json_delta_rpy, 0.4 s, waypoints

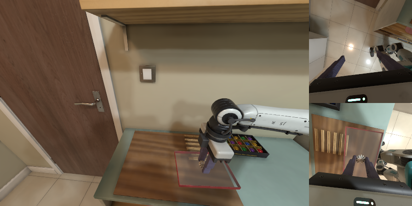R 305 -304 105, -1 0 -100, -92 40 1, 36. L 271 400 196, 0 0 -100, 0 -100 0, 128. Base. Head -21 30. Camera 155 -32 530, 81 -31 -50, -36 -93 0

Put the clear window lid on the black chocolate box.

{"right": {"position": {"x": 22.4, "y": -149.9, "z": 2.4}, "rotation": {"roll": -0.1, "pitch": -0.2, "yaw": -2.1}, "grip": 0.26}, "left": {"position": {"x": -0.1, "y": -0.5, "z": 0.2}}, "head": {"pan": 0.1, "tilt": 0.1}}
